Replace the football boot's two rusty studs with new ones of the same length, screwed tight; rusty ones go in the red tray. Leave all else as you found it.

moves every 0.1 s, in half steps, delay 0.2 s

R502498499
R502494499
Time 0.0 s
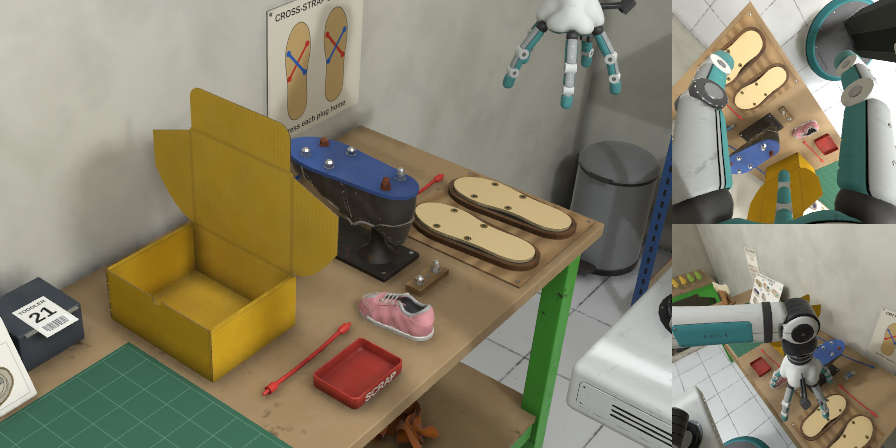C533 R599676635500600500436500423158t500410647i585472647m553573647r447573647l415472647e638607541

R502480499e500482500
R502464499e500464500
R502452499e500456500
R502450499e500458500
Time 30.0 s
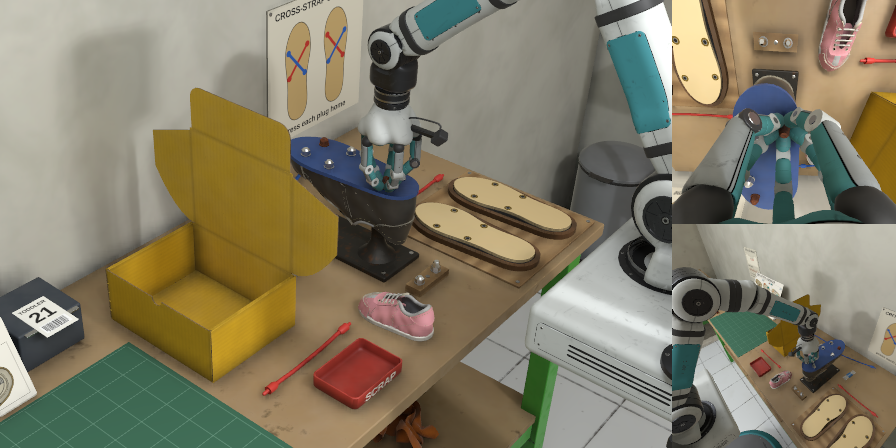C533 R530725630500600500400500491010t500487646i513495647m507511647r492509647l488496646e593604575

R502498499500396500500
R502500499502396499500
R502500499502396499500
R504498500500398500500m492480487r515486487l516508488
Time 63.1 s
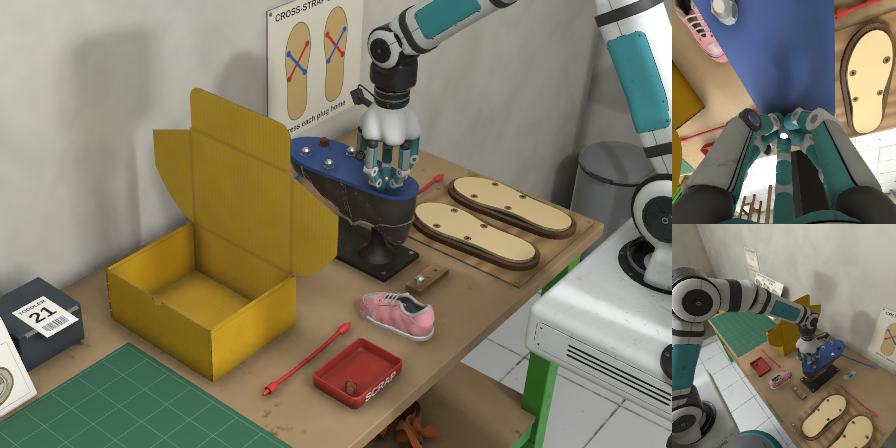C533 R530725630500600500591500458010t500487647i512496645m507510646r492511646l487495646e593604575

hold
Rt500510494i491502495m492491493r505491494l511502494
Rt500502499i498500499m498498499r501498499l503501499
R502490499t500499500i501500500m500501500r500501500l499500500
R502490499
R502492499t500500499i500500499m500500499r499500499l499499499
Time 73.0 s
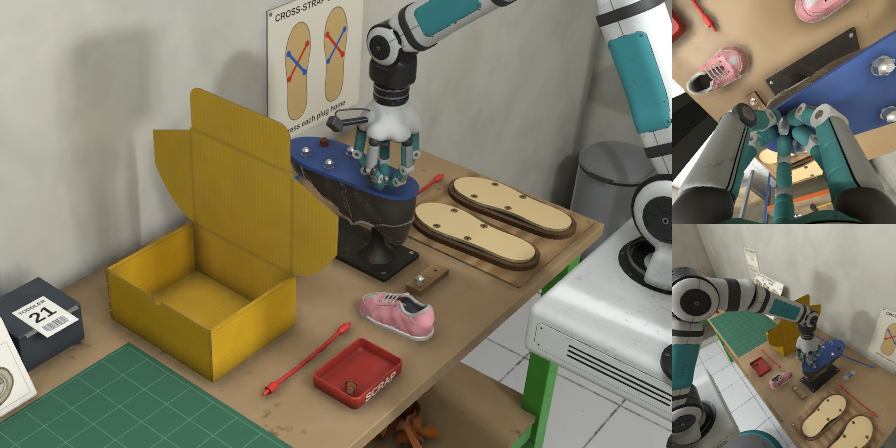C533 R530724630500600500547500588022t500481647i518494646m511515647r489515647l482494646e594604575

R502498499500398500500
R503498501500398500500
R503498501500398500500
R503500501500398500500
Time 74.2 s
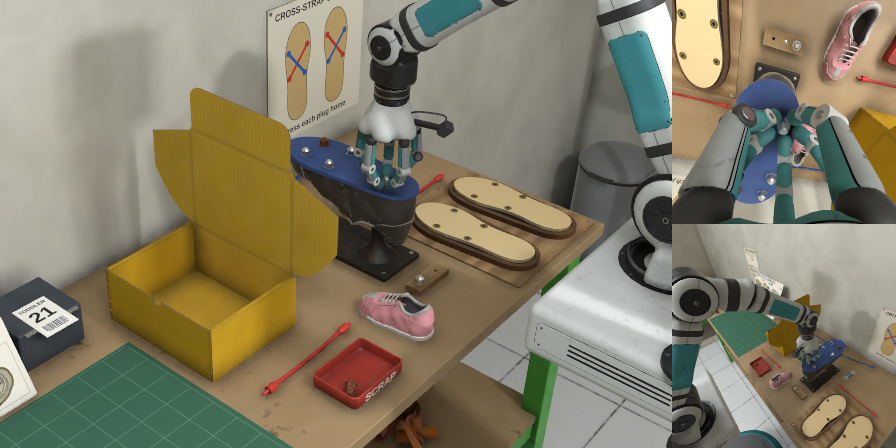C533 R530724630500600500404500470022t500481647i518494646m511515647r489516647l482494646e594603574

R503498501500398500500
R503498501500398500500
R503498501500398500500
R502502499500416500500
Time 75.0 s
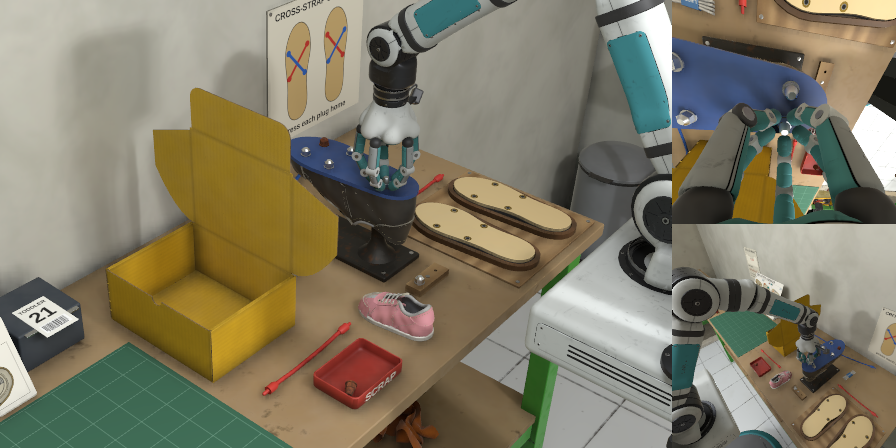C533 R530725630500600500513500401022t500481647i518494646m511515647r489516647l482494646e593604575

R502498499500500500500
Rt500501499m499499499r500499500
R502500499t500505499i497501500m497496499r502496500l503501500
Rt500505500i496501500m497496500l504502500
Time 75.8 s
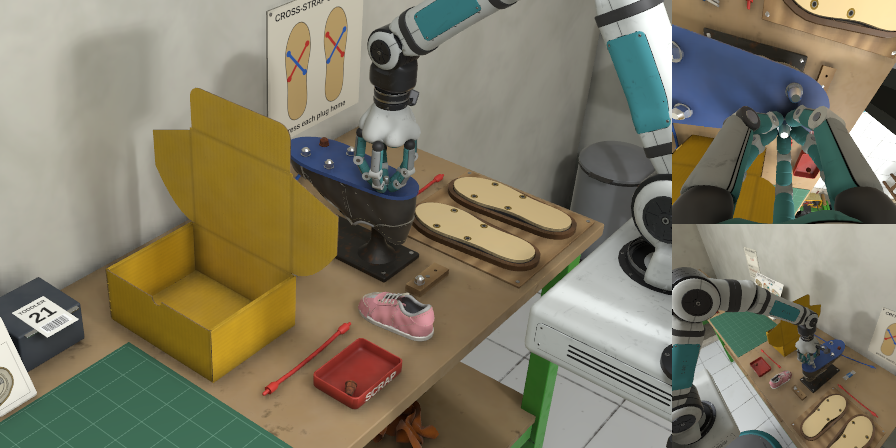C533 R530725630500600500518500402014t500485647i516495647m509512647r491512647l485495646e593604575

R503500501500532500500t500502499i497501499m498496498r502497498l502500499
R503500501500574500500t500508497i489504495m493490495r506491494l508503495
R503498501500596500500t500511494i485505492m490487492r509487491l513504491
R503498501500602500500t500511494i484505491m490487491r510486490l515504491
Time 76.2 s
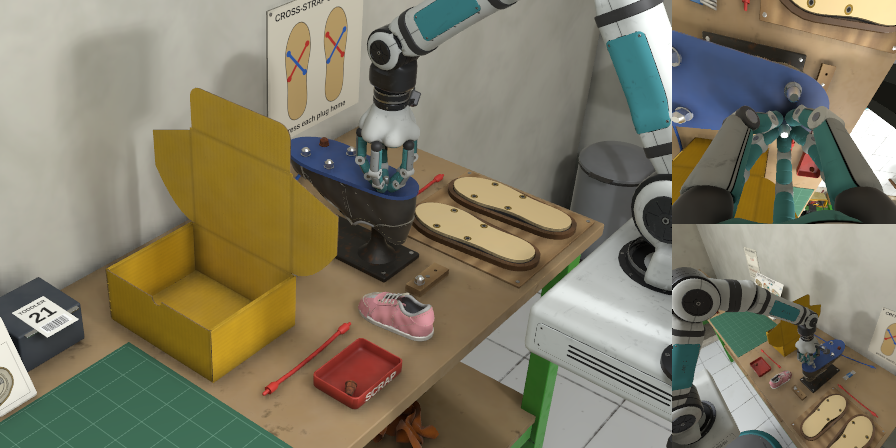C533 R530725630500600500508500400013t500484647i516495647m509512646r493511647l487496647e593604575

R503498501500604500500t500513493i482506489m489485489r511485489l517504489
R504498500501604502500
R504498500501604502500
R504498500498604501500
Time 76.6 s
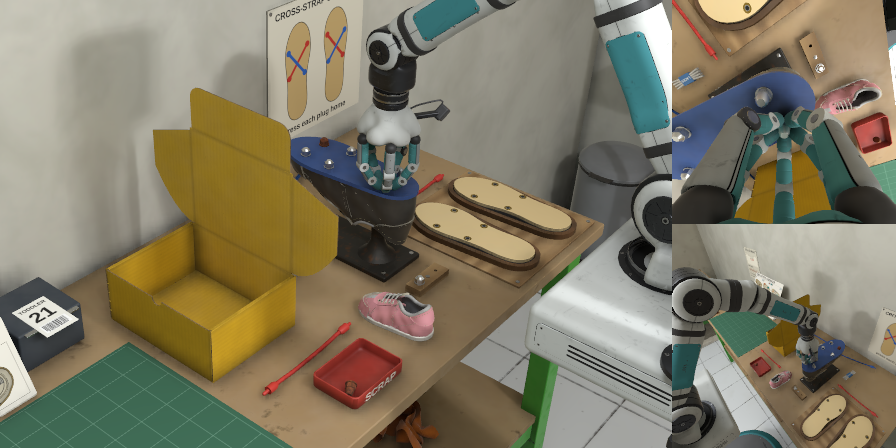C533 R530726630501600500437500422010t500486646i514495646m507510646r493509646l488497646e593604575

R503498498498602501500
R503498498500602500500
R503498498500604500500
R503498498500604500500
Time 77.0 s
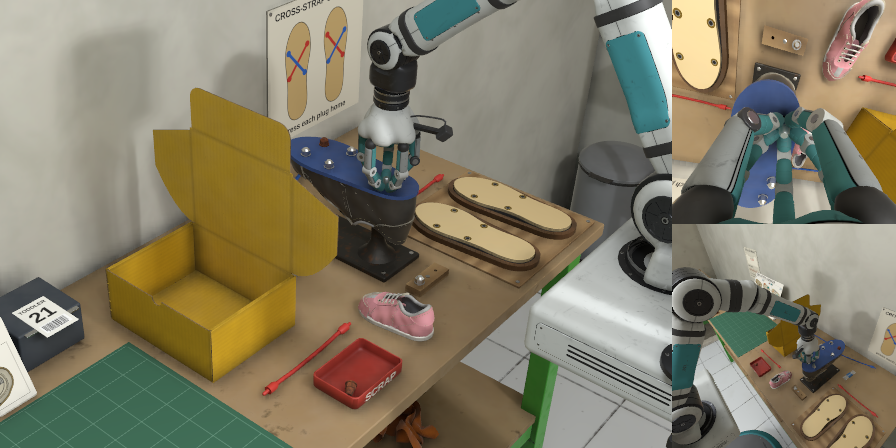C533 R530726631500600500400500490009t500486647i514496646m507510646r493509646l488496646e593604575

R503498498500604500500
R501498497500602500500
R501496497498602501500i482504489l516504490
R501496497498604501500
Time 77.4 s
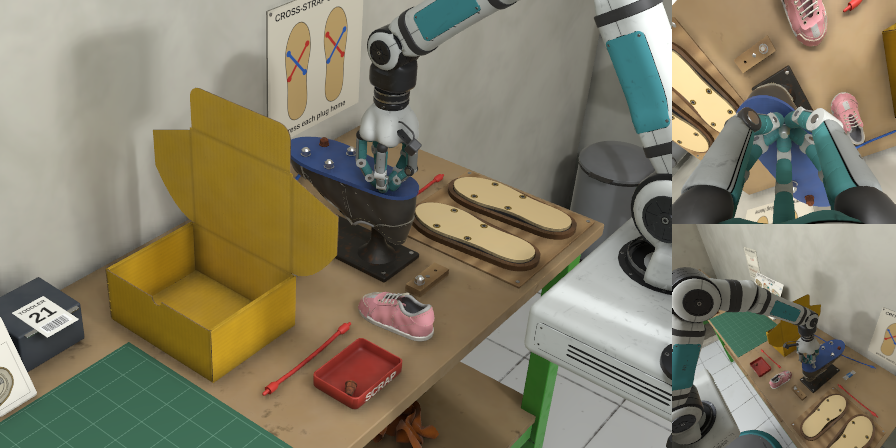C533 R530726631500600500423500564009t500486646i514496646m507510646r493509646l488497646e593604575

R501498497500604500500
R501496497500604500500
R501496497501604502500
R499496498501602502500
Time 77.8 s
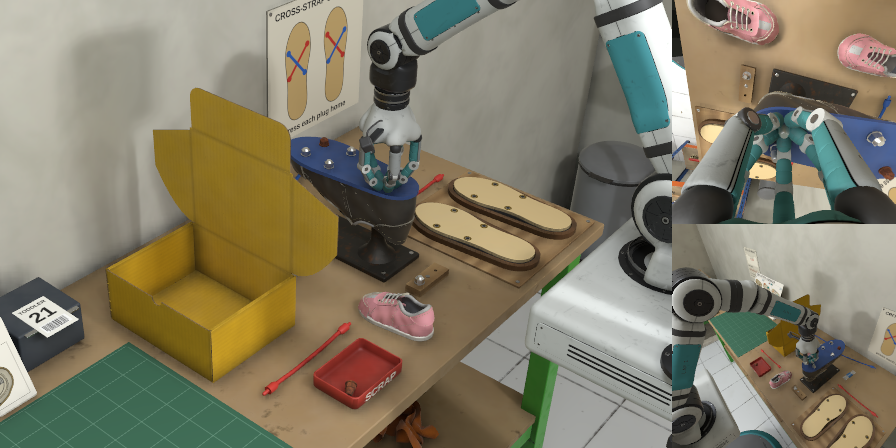C533 R530726631501600500491500600009t500486646i514496646m507510646r493509646l488497646e593604575

R499496498500602500500
R500496500500604500500t500513492i482504489m489484488r510485488l515504490
R500496500501604502500
R500496500501602502500
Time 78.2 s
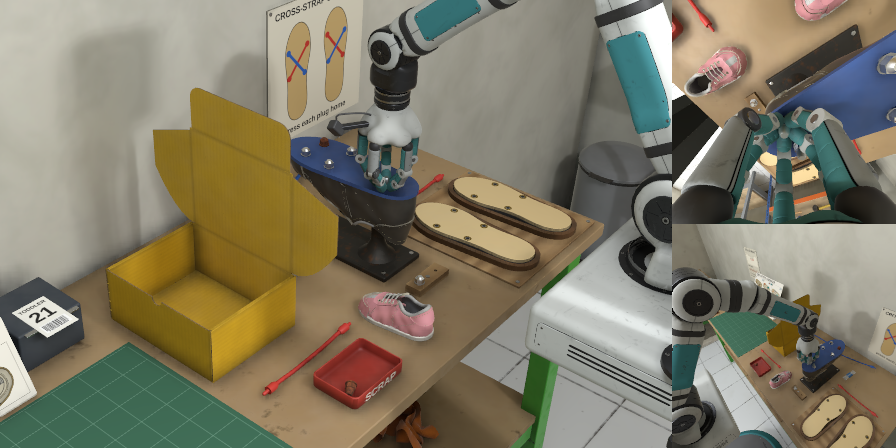C533 R530726630500600500564500577009t500486646i514496646m507511646r493510646l488497646e593604575

R500496500500602500500
R500496500500604500500
R500496500501604502500
R500496500501584502500
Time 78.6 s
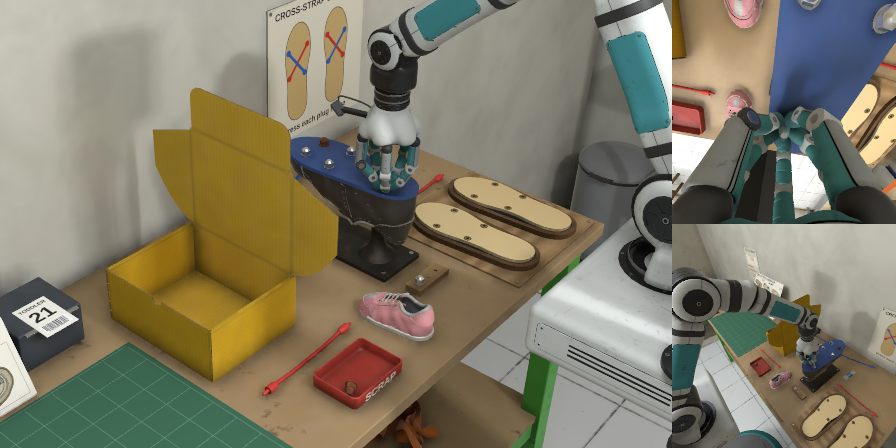C533 R530726630500600500600500508009t500486646i514496646m507510646r493509646l488497646e593604575

R501496502500542500500
hold
hold
R501494502t499510494i485503491m491487490r508488491l512503493
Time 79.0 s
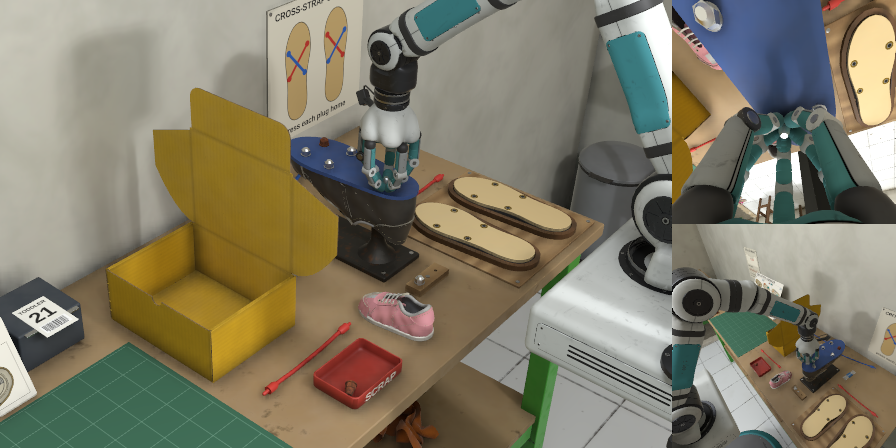C533 R530726630500600500588500452009t500486646i514496646m507511646r493509646l488497646e593604575

R501492502t500504498i494501497m497495497r503495497l505501498
R501488502t500499500i501500500m500501500r500501500l499500500
R501484502501500502500
R501484502m500500499r500500499l500500499
R503494498500496500500t500499500i501499500m501500499r500500499l499499499
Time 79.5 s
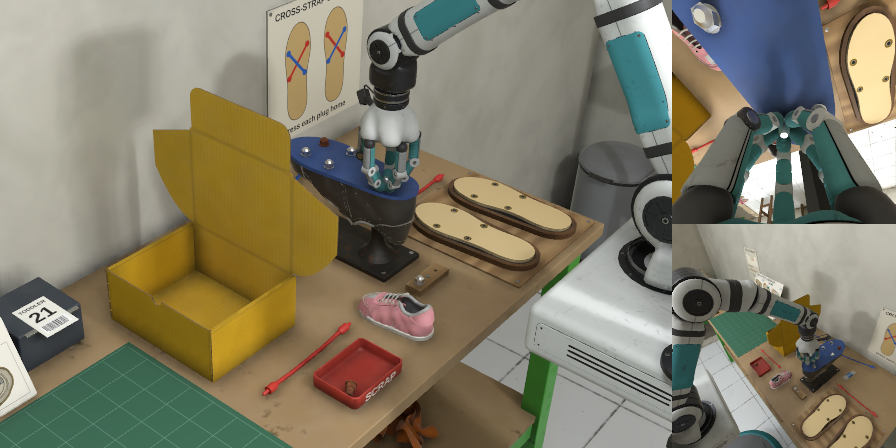C533 R530725630501600500588499452012t500485647i515495647m507512647r492511647l487496647e593604575

R502500499500482500500t500497500i503499500m502502499r499501499l497499500
R503500501500466500500t500497500r498502500
R504498500500436500500
R503498498500410500500m501502501r499502500l498499500
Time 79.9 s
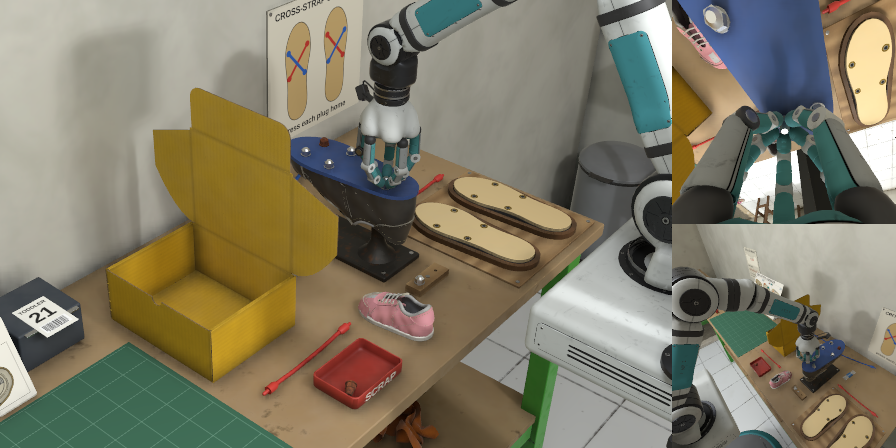C533 R530724630500600500590500457014t500484646i516495646m508513646r492511646l486496645e594604574

R502498499500400500500t500499500m502501501r499502500l498499500
R503498501500398500500r499502500
R503498501500398500500
R503498501500398500500
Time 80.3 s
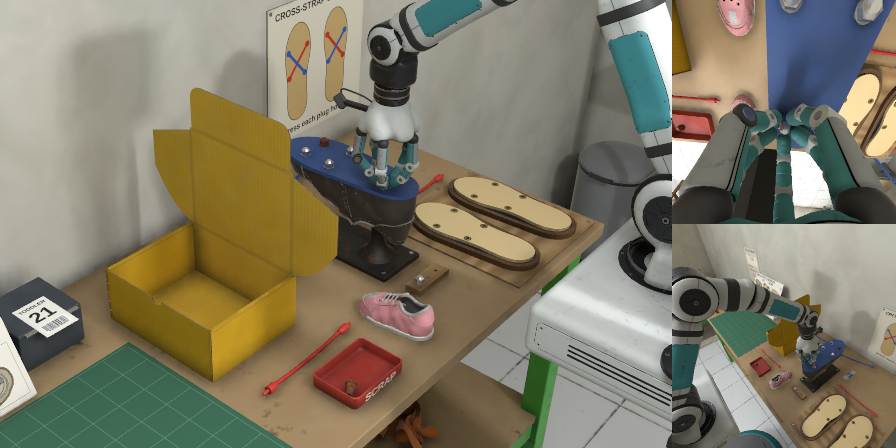C533 R530723630500600500599500516019t500482646i517494646m510515646r490514646l484495646e594603574

R502498499500396500500
R503500498500396500500
R504500500500398500500l499500501
R503498501500398500500
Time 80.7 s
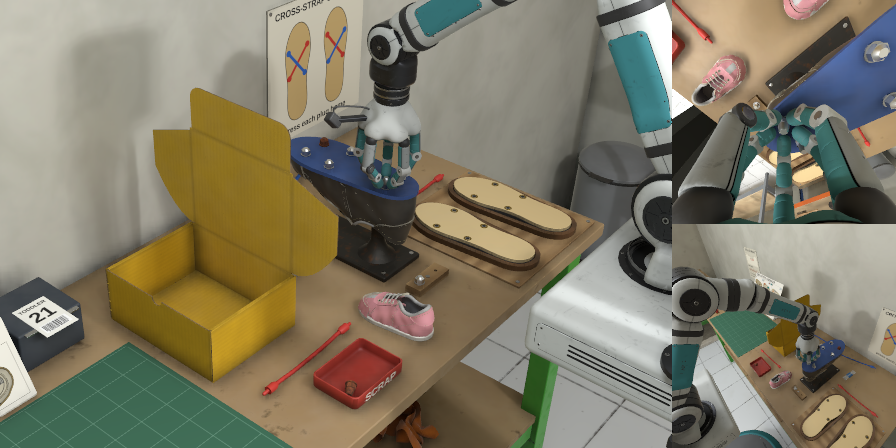C533 R530723630500600500558500581021t500481646i517494646m511515647r489515646l483495646e594603574

R503498501500398500500
R502498499499398498500
R503498501499398498500
R503498501500398500500
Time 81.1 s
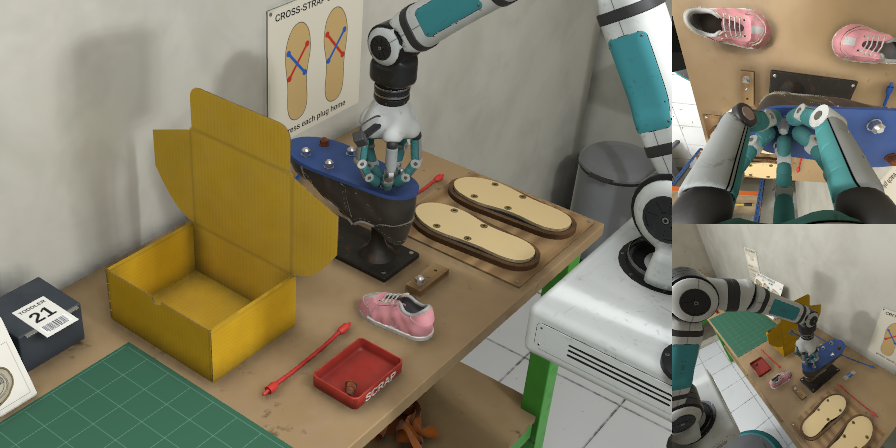C533 R530724630500600500484500599021t500481646i517494646m511515647r489515646l482495647e594603574

R503498501500398500500
R502498499500396500500
R502498499500396500500
R503498501500398500500
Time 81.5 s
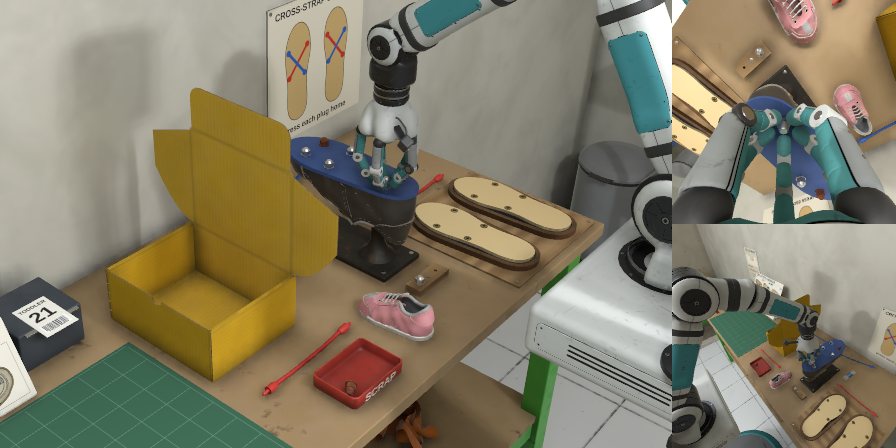C533 R530724630500600500419500559021t500481646i517494646m511515647r489515646l481495647e593604575

R503498501500398500500
R504498500500398500500
R503498498500398500500
R502498499500398500500
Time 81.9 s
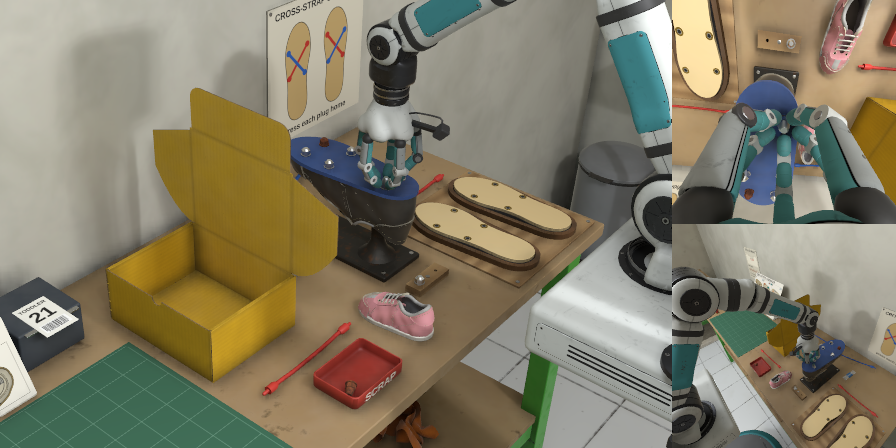C533 R530724630500600500401500484021t500481646i517494646m511515647r489515646l481495647e593604574

R502498499500398500500
R503498501500398500500
R503498501500398500500
R503500501500402500500
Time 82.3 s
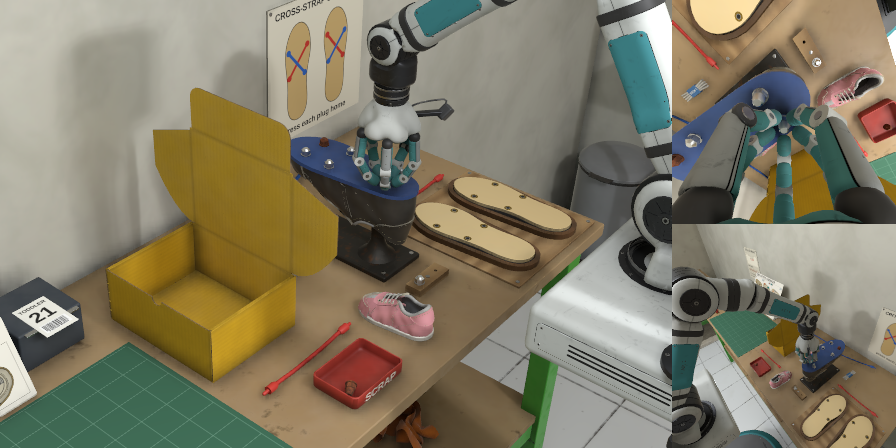C533 R530724630500600500441500419021t500481646i517494646m511515647r489515646l481495647e594604574

R502506499500424500500
R502510499500452500500
R504506500500476500500
hold
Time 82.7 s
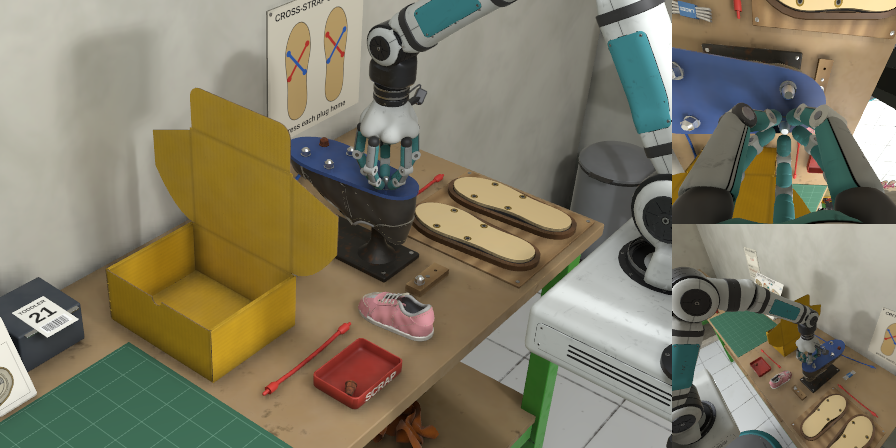C533 R530724630500600500507500400021t500481646i517494646m511515647r489515646l481495647e593604575

R503498501
hold
hold
hold
Rt500503500i497501500m498497500r502498500l504501500
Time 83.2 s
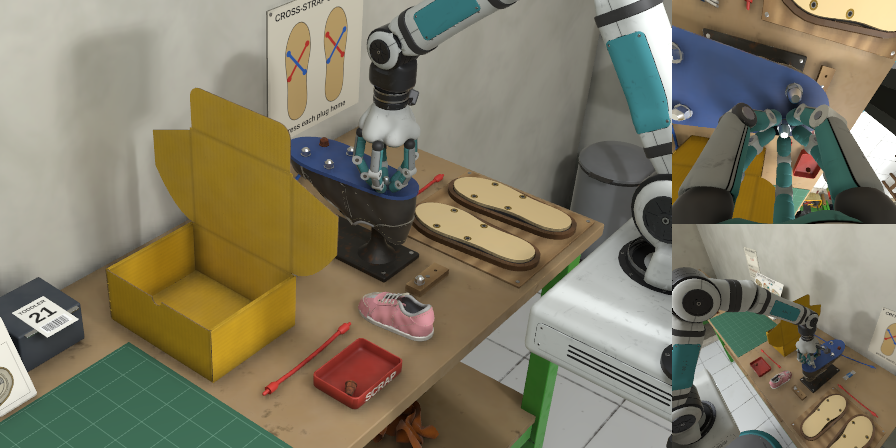C533 R530725630500600500518500402021t500481646i517494646m511515647r489515646l481495647e593604575

Rt500504500i496501500m497496500r502496500l506501500
Rt500504500i495501500m497496500r502496500
Rt500504500i495502500r503496500l506502499
Rt500505500i500500499m500500499r503496500l506502499
R502500499501508502500t500501499i497501498m498497498r501499499l503501498
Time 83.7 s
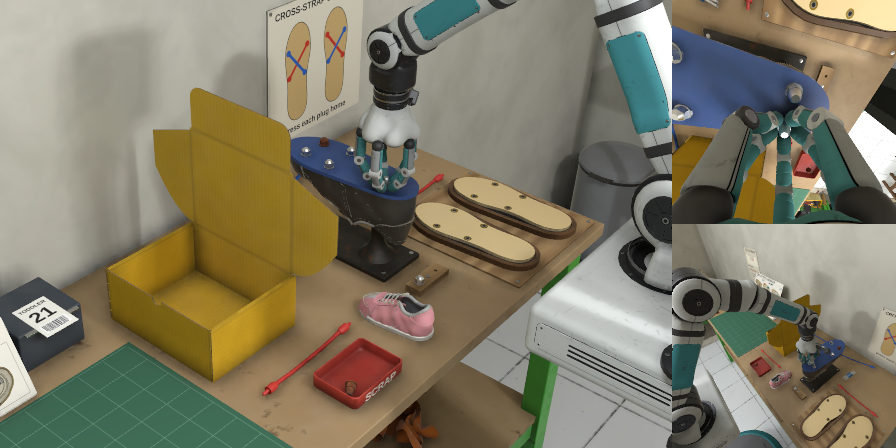C533 R530725630500600500518500402015t500485646i515495647m509513647r491512647l486495647e593604575

R502500499500544500500t500505497i490503495m494491495r505493495l509503495
R503500498500582500500t500508494i484505491m490486491r508489491l513504491
R504498500500600500500t500509494
R503498501498602501500t500511494i483507489m490486490r509488491l516505490
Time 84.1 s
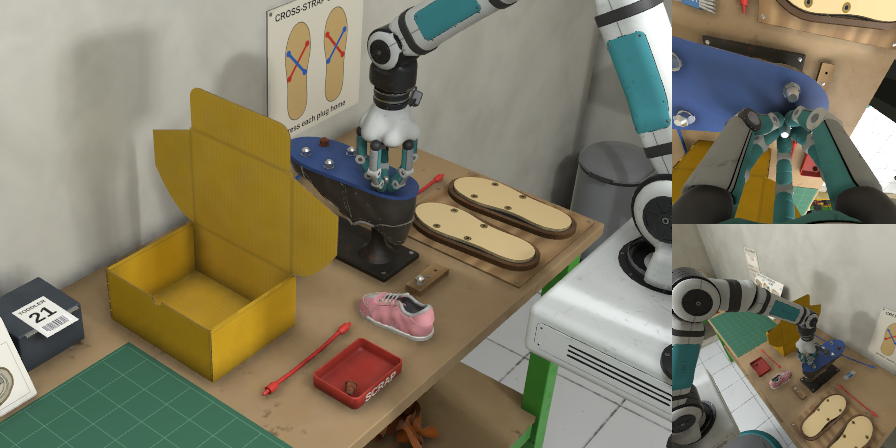C533 R530725630500600500503500400012t500486647i514495647m509512647r492511647l488496647e593604575

R502498499501604502500t500512493i482508488m489485489r510487490l517505489
R503498498501604502500
R502498499500602500500m490484489
R502498499500604500500l517505489
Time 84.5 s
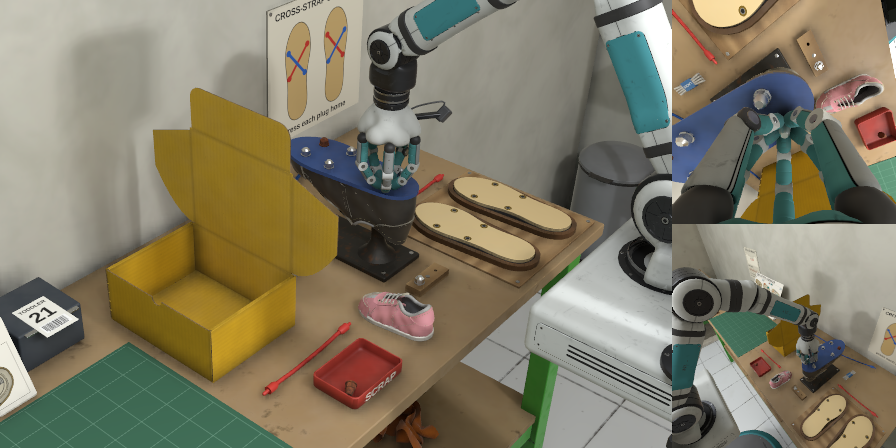C533 R530726630500600500432500426010t500487646i513495646m507511646r493510646l488496646e593604575

R502498499500604500500
R502496499498602501500
R502496499498604501500
R502498499500604500500
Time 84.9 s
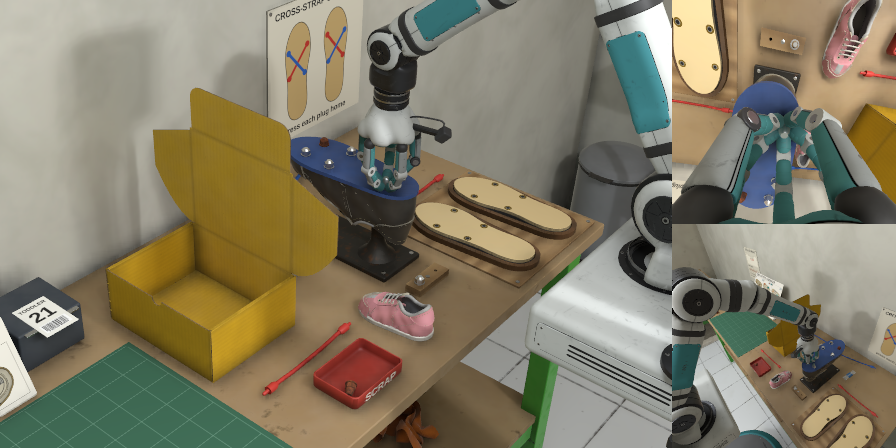C533 R530726630500600500400500496010t500487646i513495646m507511646r492510646l488496646e593604575

R502498499500602500500
R502496499501602502500
R502496499500604500500
R502498499500604500500
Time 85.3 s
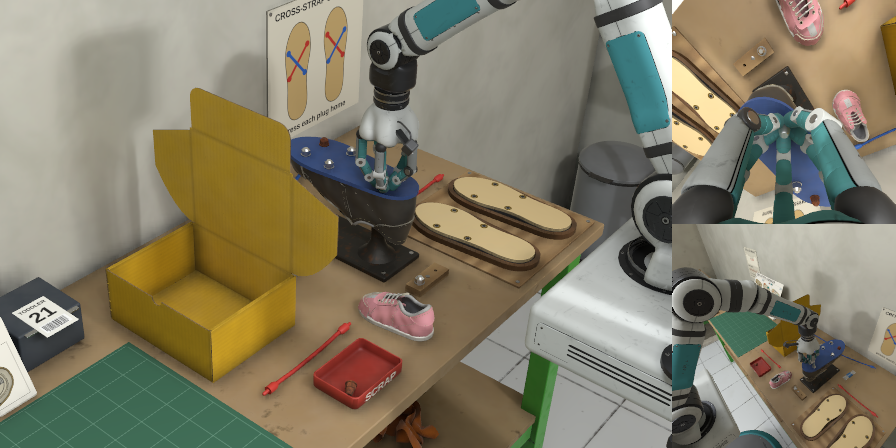C533 R530726630500600500427501568010t500487646i513495646m507511646r492510646l488496646e593604575

R502496499500604500500
R502496499500604500500i482509488m491484489l517504489
R500498500500604500500
R500496500501602502500
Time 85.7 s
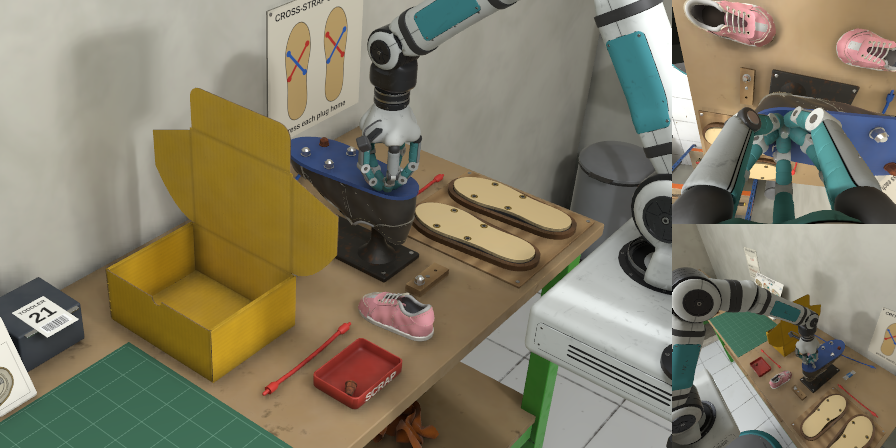C533 R530726630500600500497500600010t500487646i513495646m507511646r492510646l488496646e593604575

R500496500501602502500
R500496500500604500500
R500496500500604500500
R500496500500604500500
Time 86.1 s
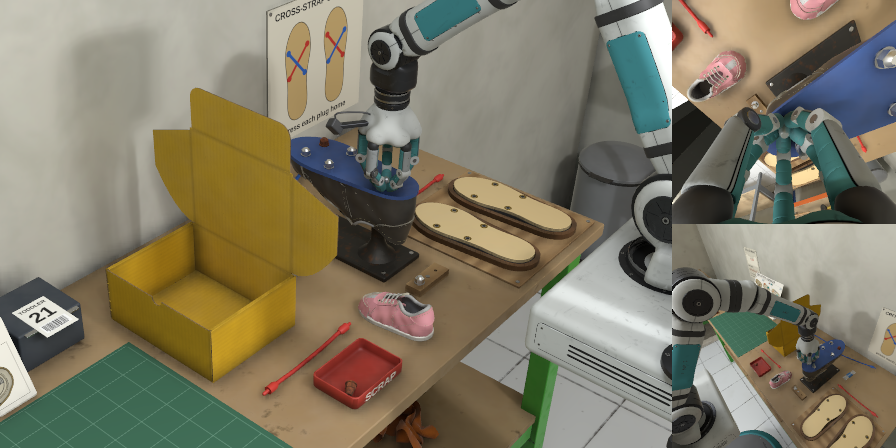C533 R530726630500600500569500573010t500487646i513495646m507511646r492510646l488496646e593604575

R503496501501604502500m492483489l517503489
R503496501501602502500
R503496501500602500500
R503496501500572500500
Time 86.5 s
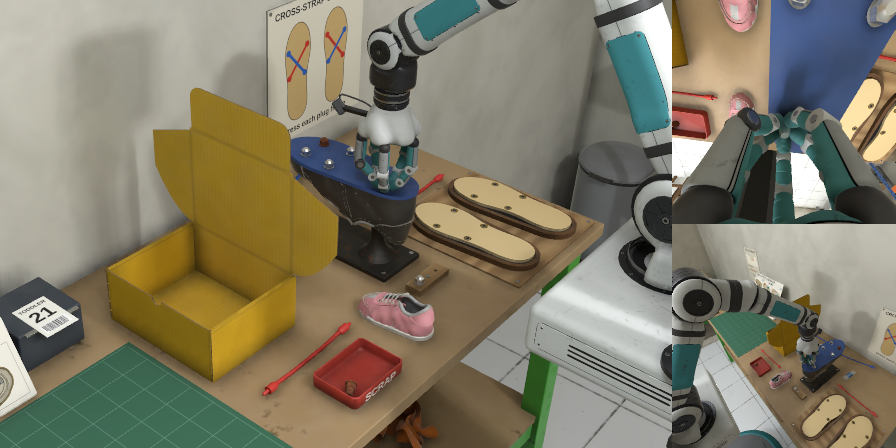C533 R530726630500600500600500502010t500487646i513495646m507511646r492510646l489496646e593604575

R503496501500530500500
Rt500511494i483509489m493484490r509488491l516503490
Rt500508496i488507492m495487493r506492494l512502493
Rt500507496i489507493m495488493l511502494
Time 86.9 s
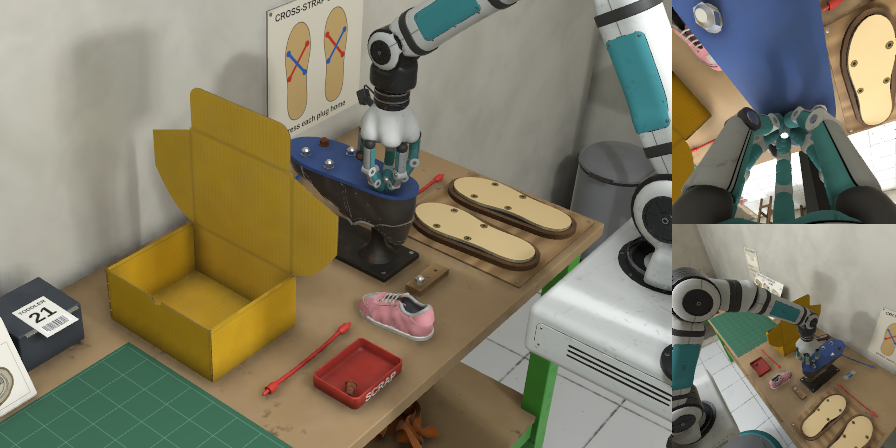C533 R530726630500600500588500452010t500487646i513495646m508511646r492510646l489496646e593604575

Rt500503498i495503497m498495497r503496497l505501497
R503494501t500500499i499500500m499500500r500499500l501500500
R503490501i500499500m500500499r500501500l500500499
R503484501t500500499i500500499m500500499l500500499
Rt500499500i501500499m501500499r500501499l500500499
Rt500497501i502500500m502502500r499501500l498499500
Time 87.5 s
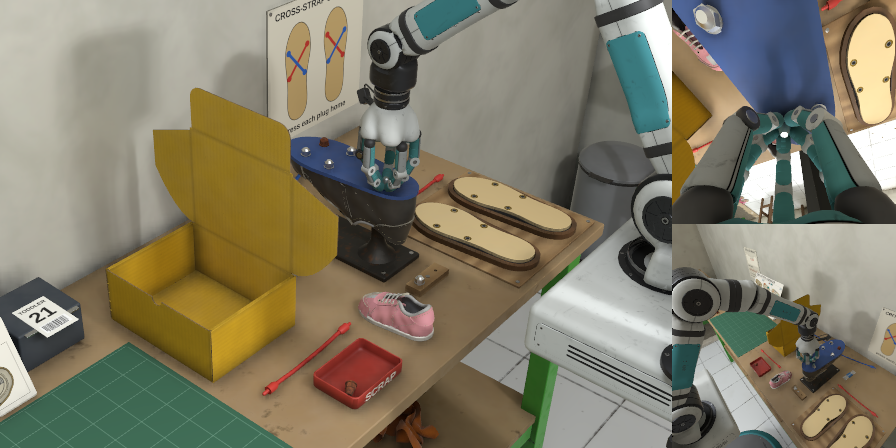C533 R530725630500600500588500452013t500486646i515494647m508513647r491511647l487495647e593604575

R502498499500488500500i504499500m502503500r498502500l497499500
R502498499500472500500t500498500i503499500m502503500r498502500l497499500
R502498499500444500500t500498500r498502500l496499500
R503498501500416500500r499502500
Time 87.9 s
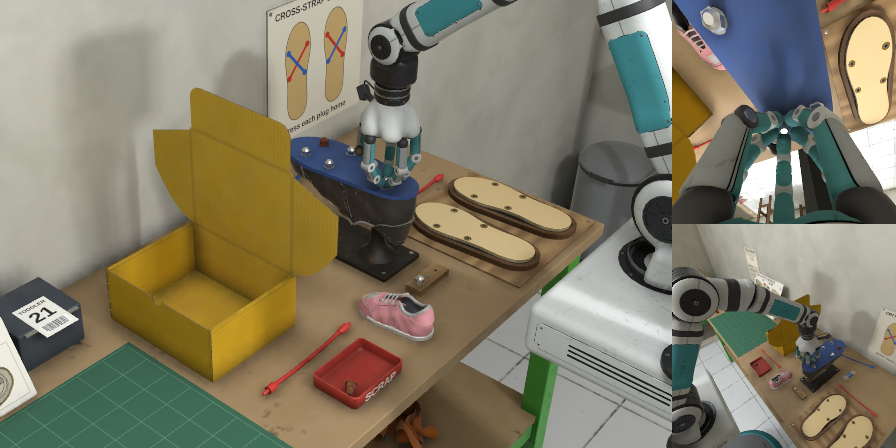C533 R530723630500600500589500455016t500484646i516494646m509514646r491512646l486495646e594603574

R504498500500402500500t500498501r499502501l498500501
R504500500500398500500
R503498501500398500500
R502498499500398500500
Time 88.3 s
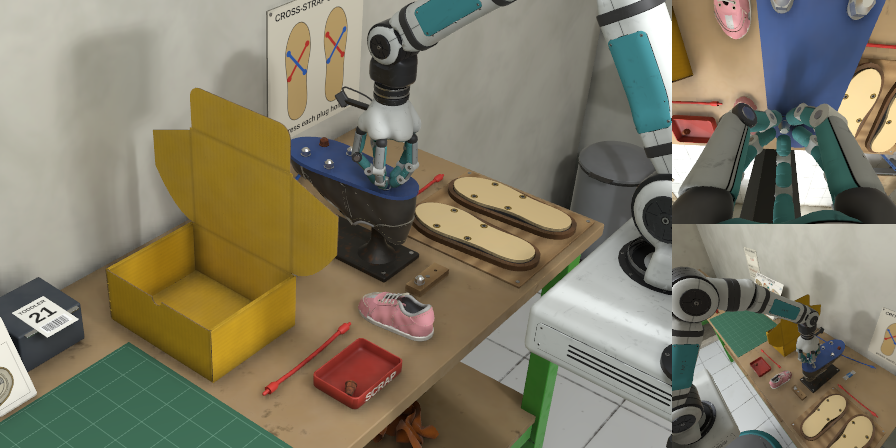C533 R530723630500600500599500510021t500482646i518494646m511515646r489514646l483494646e594603574

R502498499500398500500
R503498501500398500500
R503498501500396500500
R503498501500396500500
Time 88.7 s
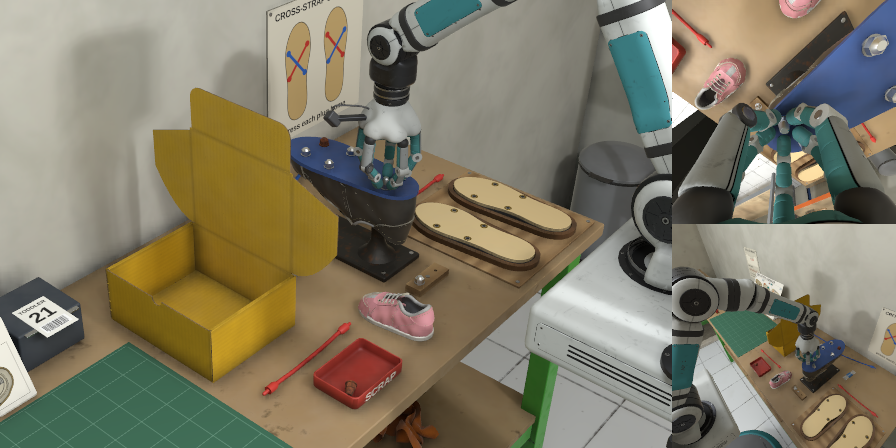C533 R530723630500600500563500578022t500481647i518494646m511515646r489515647l482494647e594603574

R502498499500398500500
R502498499500398500500
R504498500500398500500
R504498500500398500500
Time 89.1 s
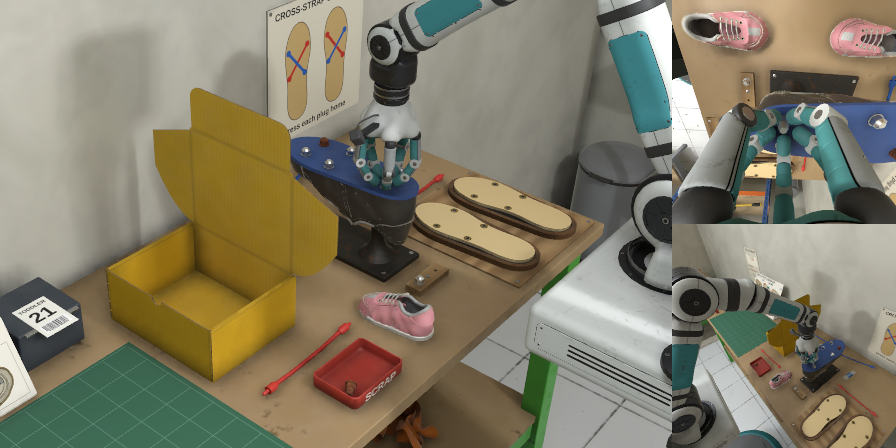C533 R530723630500600500490500599022t500481647i518494646m511515646r489515647l482494647e594603574

R503498501499398498500
R502498499499398498500
R502500499500398500500
R503500501500396500500
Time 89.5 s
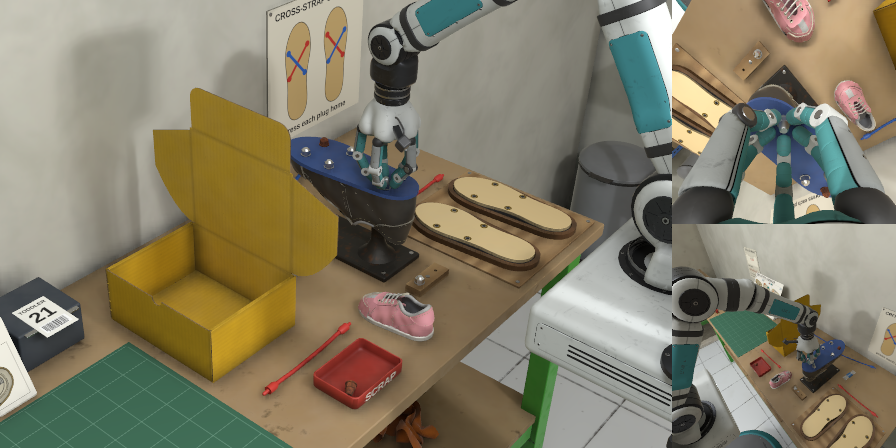C533 R530723630500600500422500563022t500481647i518494646m511515646r489515647l482494647e594603574

R503498501500396500500
R503498501500398500500
R503498501500398500500
R502498499500398500500
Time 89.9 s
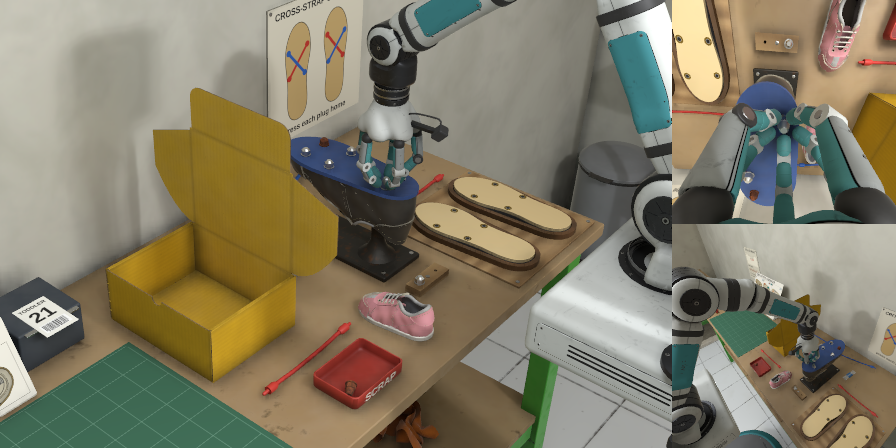C533 R530723630500600500401500489022t500481647i518494646m511515646r489515647l482494647e594604574

R502498499500398500500
R503498498500398500500
R504498500500398500500
R503498501500398500500
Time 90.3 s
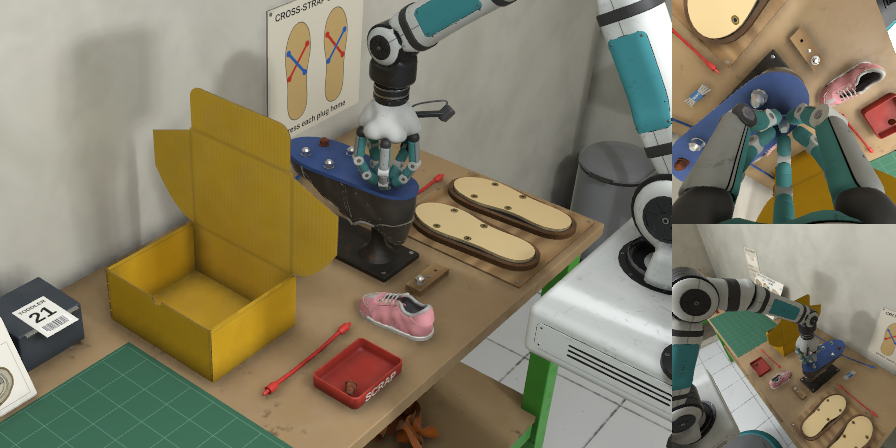C533 R530723630500600500437500422022t500481647i518494646m511515646r489515647l482494647e594604574

R503502501500416500500
R502510499500444500500
R502510499500470500500
hold
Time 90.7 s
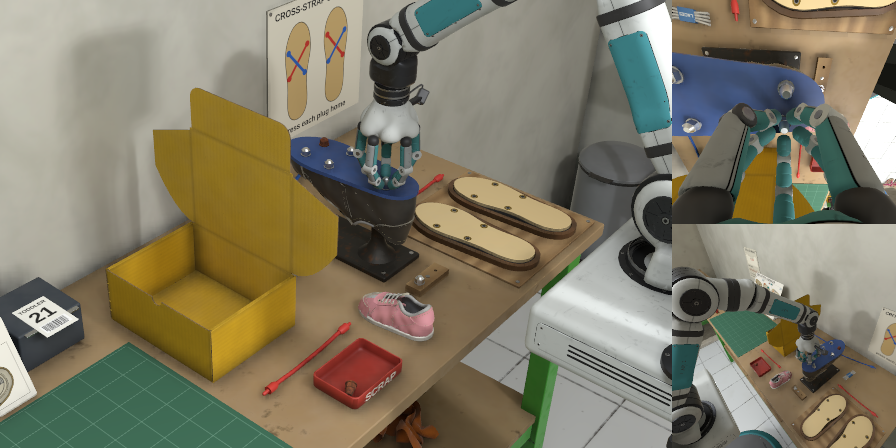C533 R530724630500600500504500400022t500481647i518494646m511515646r489515647l482494647e593604575

hold
R504498500t500501500i500501500r501499500l501500500
Rt500504500i497502500m498497500r503497500l505501500
Rt500505500i496502500m498496500r503496500l505502500
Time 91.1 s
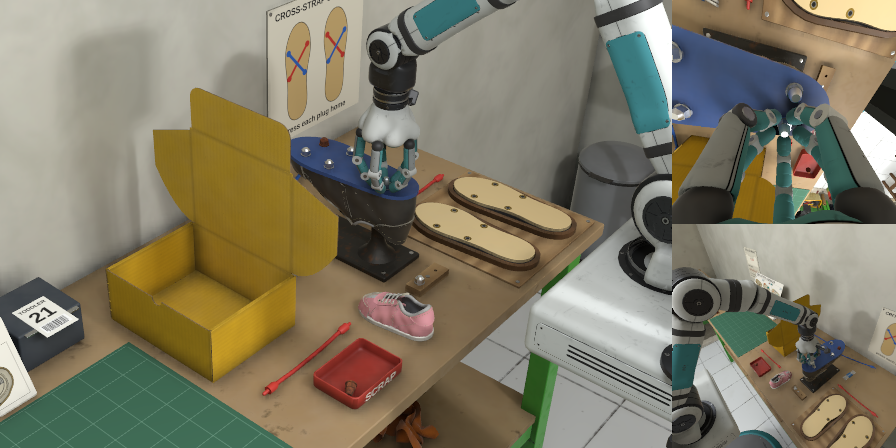C533 R530725630500600500518500402022t500481647i518494646m511515646r489515647l482494647e593604575

R503498501t500505500i496501500m498496500r503496500l506502499
Rt500505500i495501500m497496500r503495500l506502499
R503500501500506500500t500500499i495501500m500499500r501499499l501500499
R503500501500544500500t500504498i496501498m497496498r503495497l505502497
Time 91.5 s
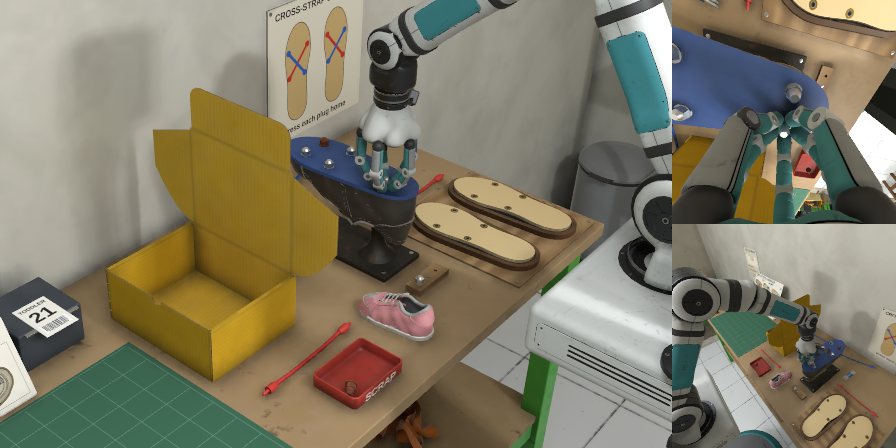C533 R530725630500600500518500402014t500485647i515495647m509513647r491512647l486496647e593604575

R503500501501584502500t500509495i490504493m493490493r507490492l512504493
R503500501501600502500t500513493i484506489m489486489r511484489l518505489
R504498500498602501500t500513492i483507488m489485488r511484488l519505488
R504498500498604501500l518504489
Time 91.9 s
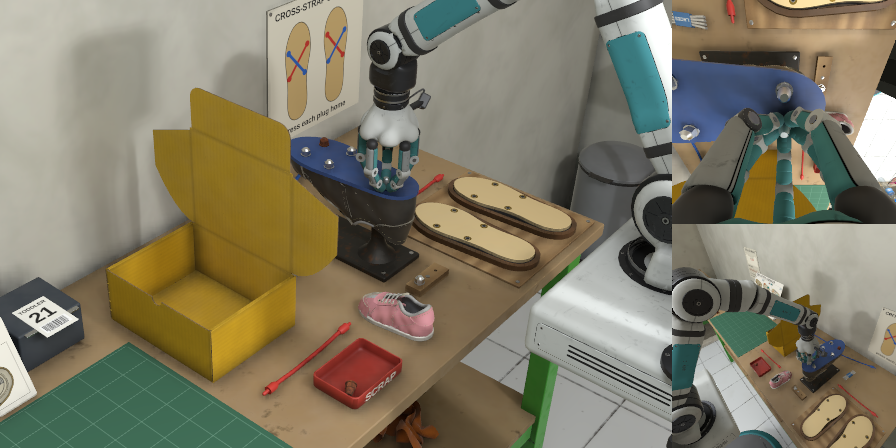C533 R530725630500600500485500401012t500487647i513495647m509512647r492511647l487497647e593604575

R502498499500604500500t500512493i484507489
R502498499500602500500
R502498499500602500500
R502498499500604500500
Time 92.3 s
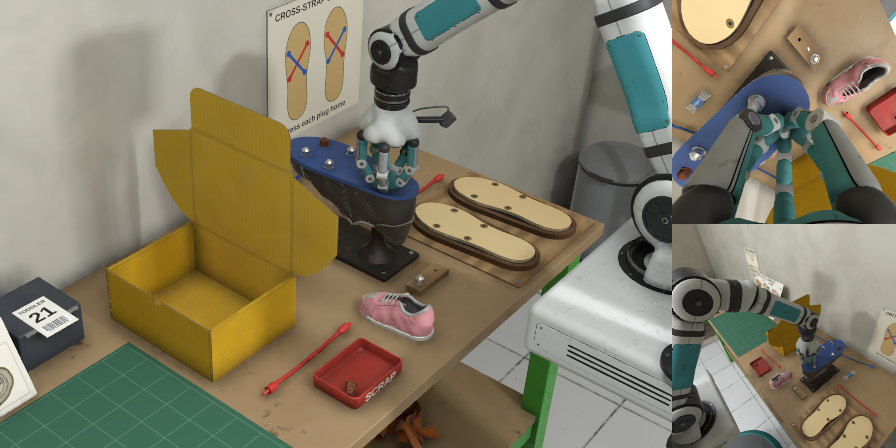C533 R530726630500600500419500441010t500488646i513495646m508511646r493511646l488497646e593604575

R502498499500604500500
R502498499500604500500
R502498499500604500500
R503498501500602500500i485508489r510485489
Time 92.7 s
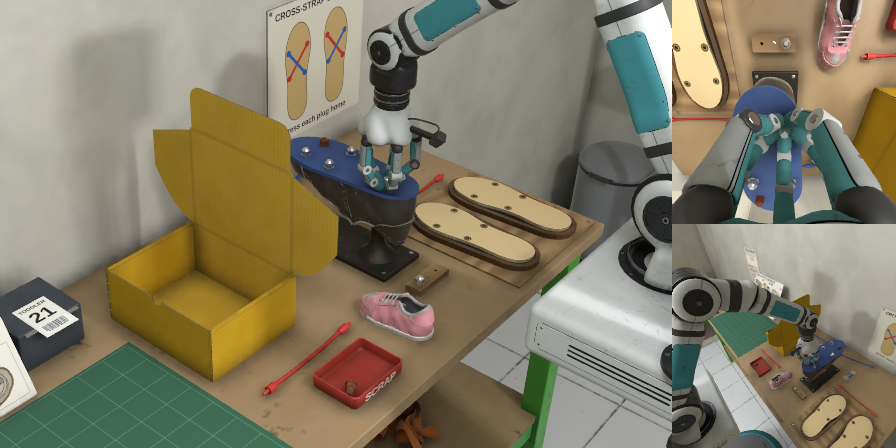C533 R530726630500600500401500516010t500488646i513495646m508511646r493511646l488497646e593604575

R503498501501602502500
R502498499501604502500
R502498499498604501500
R503498501498604501500
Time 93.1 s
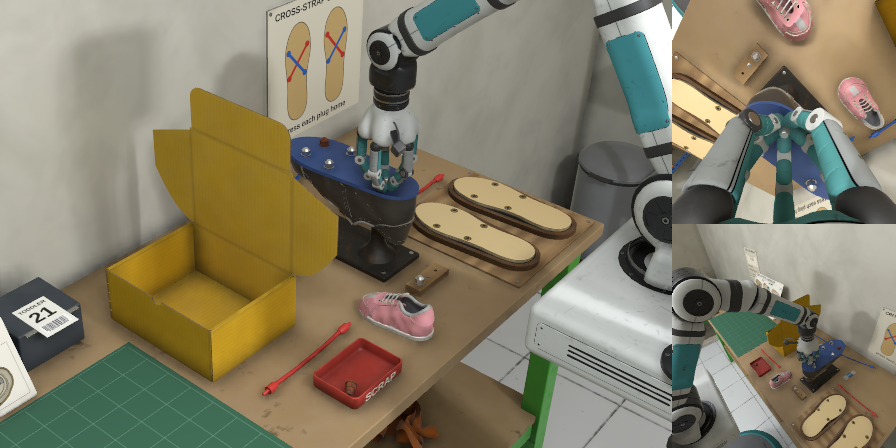C533 R530726630501600500441500581010t500488646i513495646m508511646r493510646l488497646e593604575

R503498501501604502500
R503498501501602502500
R503498501500602500500i484509489l517503489
R501498502500604500500
